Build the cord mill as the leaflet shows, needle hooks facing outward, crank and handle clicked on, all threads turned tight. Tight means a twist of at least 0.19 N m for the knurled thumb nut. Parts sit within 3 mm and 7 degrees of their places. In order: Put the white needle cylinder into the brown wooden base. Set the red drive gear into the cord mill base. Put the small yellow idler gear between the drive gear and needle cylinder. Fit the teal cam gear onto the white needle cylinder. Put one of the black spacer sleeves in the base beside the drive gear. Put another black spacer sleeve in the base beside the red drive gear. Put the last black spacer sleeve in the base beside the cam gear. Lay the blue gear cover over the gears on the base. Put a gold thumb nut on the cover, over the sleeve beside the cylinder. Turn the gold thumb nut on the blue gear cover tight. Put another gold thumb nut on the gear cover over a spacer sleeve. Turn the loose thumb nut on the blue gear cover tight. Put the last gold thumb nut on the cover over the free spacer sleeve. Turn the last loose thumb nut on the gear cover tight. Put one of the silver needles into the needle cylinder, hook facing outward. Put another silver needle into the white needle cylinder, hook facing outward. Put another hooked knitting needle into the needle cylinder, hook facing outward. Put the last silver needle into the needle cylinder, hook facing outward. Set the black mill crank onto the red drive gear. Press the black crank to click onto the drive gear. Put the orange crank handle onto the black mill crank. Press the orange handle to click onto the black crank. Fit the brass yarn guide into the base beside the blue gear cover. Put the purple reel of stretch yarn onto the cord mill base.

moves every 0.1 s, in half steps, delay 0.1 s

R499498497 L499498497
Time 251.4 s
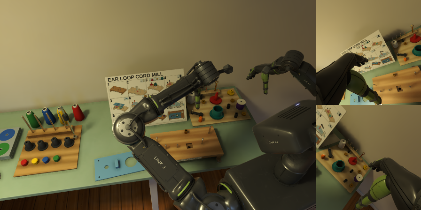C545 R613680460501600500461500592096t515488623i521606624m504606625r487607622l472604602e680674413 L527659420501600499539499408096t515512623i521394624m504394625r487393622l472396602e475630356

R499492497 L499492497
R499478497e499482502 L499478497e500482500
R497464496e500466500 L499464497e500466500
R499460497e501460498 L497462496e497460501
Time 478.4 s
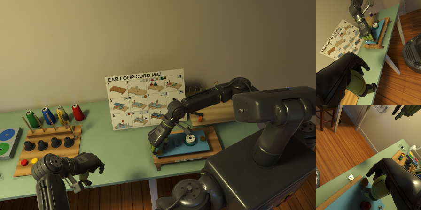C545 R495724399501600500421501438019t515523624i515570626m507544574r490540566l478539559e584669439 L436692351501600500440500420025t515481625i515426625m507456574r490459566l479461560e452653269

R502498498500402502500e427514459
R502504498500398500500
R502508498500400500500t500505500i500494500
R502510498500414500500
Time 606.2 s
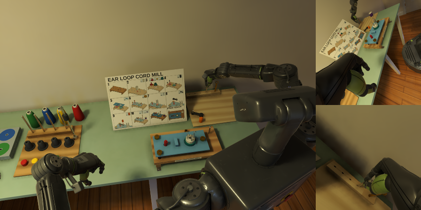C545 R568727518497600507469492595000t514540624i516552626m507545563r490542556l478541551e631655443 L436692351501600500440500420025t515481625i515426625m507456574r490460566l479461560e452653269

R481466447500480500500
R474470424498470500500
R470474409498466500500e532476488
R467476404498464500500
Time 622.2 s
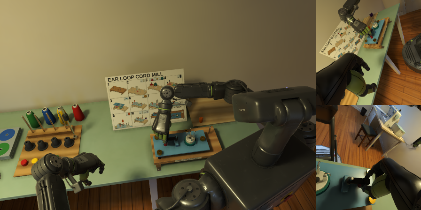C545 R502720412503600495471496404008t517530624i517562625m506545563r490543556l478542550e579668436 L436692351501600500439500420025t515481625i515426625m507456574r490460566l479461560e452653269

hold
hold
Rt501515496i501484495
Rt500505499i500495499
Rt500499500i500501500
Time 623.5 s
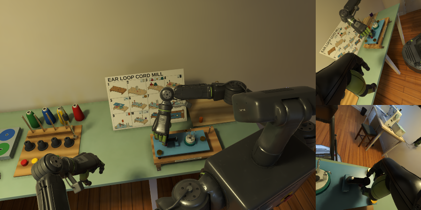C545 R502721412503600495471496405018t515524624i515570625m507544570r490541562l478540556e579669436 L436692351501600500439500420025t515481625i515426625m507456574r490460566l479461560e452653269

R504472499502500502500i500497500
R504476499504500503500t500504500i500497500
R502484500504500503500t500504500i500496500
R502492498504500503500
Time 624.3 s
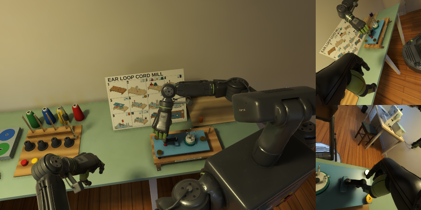C545 R503716412501600499471499404006t515532624i515563625m507543574r490541566l478539560e580666437 L435692351501600500440500420025t515481625i515426625m507456574r490460566l479461560e452653269

R502500498t500504500i500496500
R502502500t500504500i500496500
R502506500t500504500i500496500
R502508498t500504500i500495500
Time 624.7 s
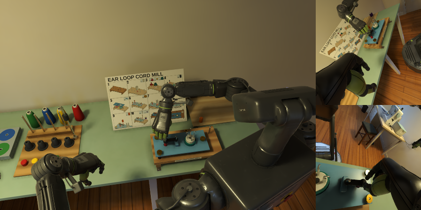C545 R502716412501600499471500404000t515537624i516558625m507543574r490541566l478539560e580666437 L435692351501600500440500420025t515481625i515426625m507456574r490460566l479461560e452653269

R502510498t500504500i500495500
R504512501t500504500i501495500
R504518501t500503499i500496499
R502526500t501506498i502493497m500500498r500500498l501500498e496504497
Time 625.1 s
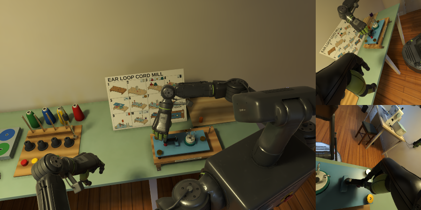C545 R502717412501600499471500404000t515540625i516554626m507543574r490541566l478539560e580667437 L436692351501600500439500420025t515481625i515426625m507456574r490460566l479461560e452653269

R502532498500500500500t501510497i502489496m500500497r500500497e498508498
R504536501t501510497i502490497m500500497l501500497
Rm500500497r500500497
R504534501
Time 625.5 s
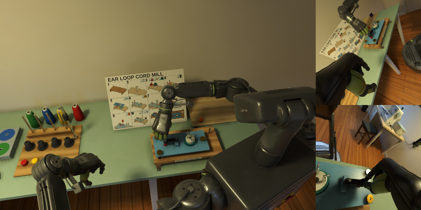C545 R502718412500600500470500404000t516539625i517554626m507543572r490541563l479540558e580666437 L436692351500600500439500420025t515481625i515426625m507456574r490460566l479461560e452653270

R504526501m500500497r500501498l500501498
R504516501
R504506501t500512497i501488496m500500498r499501498l500501498
R504496501t500513496i501487495m500501498
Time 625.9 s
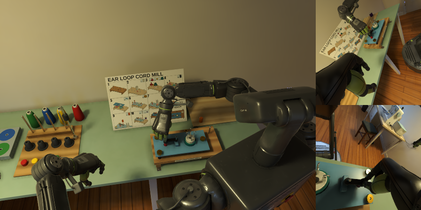C545 R502718412500600500471500404000t516540625i517553626m507543569r490541561l479540555e580666437 L436692351501600500440500420025t515481625i515426625m507456574r490460566l479461560e452653269

R504488501t501512496i502487495m500501498r500501498l500500498
R504484501t501513495m500501498r500501498l500500498
R504488499t502515494i503485494m500500497r500501498
Rm500500497r500501498l500501498
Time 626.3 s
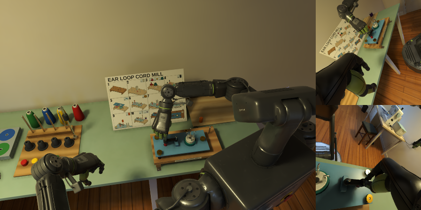C545 R502716412501600500471500404000t515542624i517552626m507544566r490542559l478541553e580666437 L435692351501600500440500420025t515481625i515426625m507456574r490460566l479461560e452653269

R502496498i502484494r500501498
Rt501514495m500501499
R504496503500502500500m500501499
R514488512500514500500t500503500i494497499r500500499l500500499
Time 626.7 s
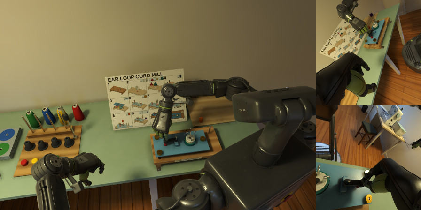C545 R502715412501600499471500404000t516543624i523550626m507545563r490543556l478542551e580665437 L435692351501600500440500420025t515481625i515426625m507456574r490460566l479461560e452653269

R531484526500530500500t502498501i494504501m500499502r500499501l500499501
R550496547502552500500t503491502i495510503m500499504e588488533
R566512564502570500500t505483501i498517502m500498507r500499503l501498505e619492533
R573522571500578502500t505478501i498522501m500499508r500498505l501497505e628496524
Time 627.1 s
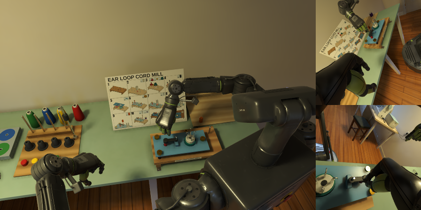C545 R508714418501600500450501413000t509544624i518549625m507544565r490542557l478541552e591664442 L435692351501600500440500420025t515481625i515426625m507456574r490460566l479461560e452653269

R571526571500578502500i499518499m500500507r500499504l501499506e617496512
R569526568500578500500i499511499e609488503
R571526569500580500500r500500502l500501503
R571524571500580500500t501499500i499500500r500500502
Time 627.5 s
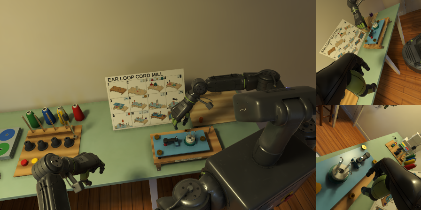C545 R523720433500600500410500455020t514523625i516571626m507544573r490541562l479539558e618662445 L436692351501600500440500420025t515481625i515426625m507456574r490460566l479461560e452653269

R571526571500580500500t501500500
R571526569498580500500r500500502
R571526569498580500500r500500502
R569528568500578500500
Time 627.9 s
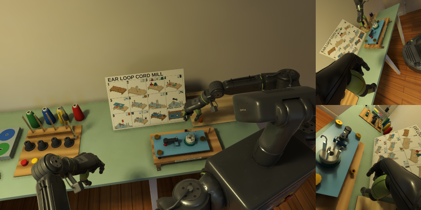C545 R538726448500600500401500514021t515522625i515571626m507544574r490541564l478539559e636661442 L436692351501600500440500420025t515481625i515426625m507456574r490460566l479461560e452653269

R566532566502574500500r500500501
R551534552502556500500
R534534533500536500500
R516522514500518500500
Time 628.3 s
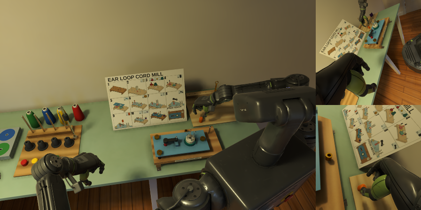C545 R551733461500600500420500561021t515522624i515571626m507544574r490541565l478539560e645665439 L436692351501600500440500420025t515481625i515426625m507456574r490460566l479461560e452653269

R505506505
R502498500
hold
R502502498
